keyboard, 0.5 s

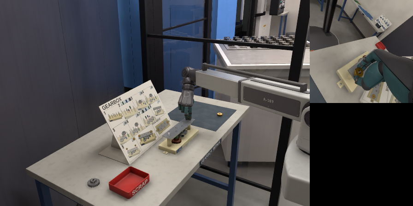R 159 676 1393, -1 100 1, -24 1 -97, 24, tips 16 27 122, 24 66 123, 6 66 123, -8 29 64, -17 31 57. Base. Camera 778, -1 39 92, 100 3 0

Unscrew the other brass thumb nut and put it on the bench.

> q1 x15 thumb -2 -14 7 index 1 9 3 middle 1 7 4
